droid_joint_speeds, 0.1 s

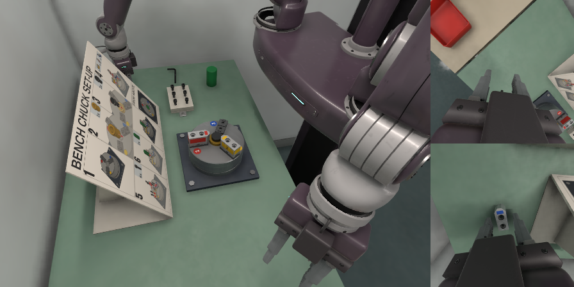R joints 26 62 18 69 0 31 148, 485 -399 42, 0 0 -100, -10 100 0, 46. L joints 30 2 31 128 -14 -2 13, 337 347 230, 31 17 -94, 49 -87 0, 48. Torso joints 811. Base. Camera 486 392 624, -26 -58 -77, -93 37 4

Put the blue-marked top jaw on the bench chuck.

[-0.01, 0.09, 0.00, -0.06, 0.00, -0.03, 0.01, 0.51, 0.00, 0.00, 0.00, 0.00, 0.00, 0.00, 0.00, 0.49, 0.000, 0.000, 0.000, 0.00]
